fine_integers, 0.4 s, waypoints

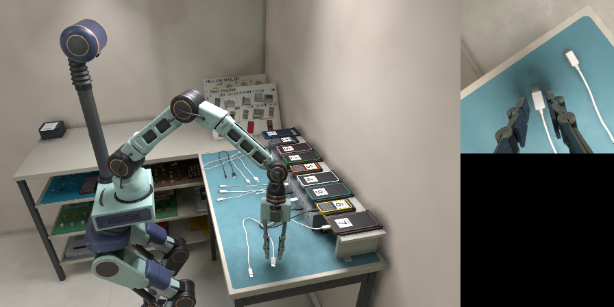R 483 -376 44, -12 -29 -95, -93 37 0, 28. Base. Camera 191 -1113 871, 18 85 -49, 97 -23 -4
48314,-37641,4359,16089,-23724,2542,2810,0,0,0

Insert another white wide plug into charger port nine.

48340,-37647,2509,16095,-23712,2541,2810,-1,2,0
